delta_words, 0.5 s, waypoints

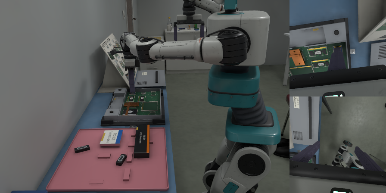R 232 284 1538, 0 100 0, 100 0 -4, 128. L -83 459 1326, 0 100 1, 3 -1 100, 0. Base. Camera 503, -1 35 94, 100 4 0

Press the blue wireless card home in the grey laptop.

L down 16 open 1
